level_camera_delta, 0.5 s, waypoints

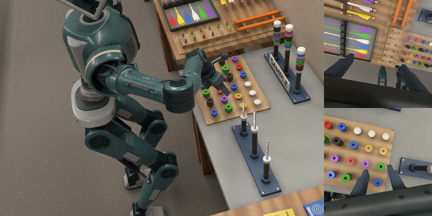R 54 1142 1157, 41 91 11, 56 -15 -82, 44. L 27 874 1671, 0 100 0, 21 0 -98, 110. Base. Camera 2049, -11 72 69, 99 16 0

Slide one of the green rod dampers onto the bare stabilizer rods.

R512555494521544498500 L500499499
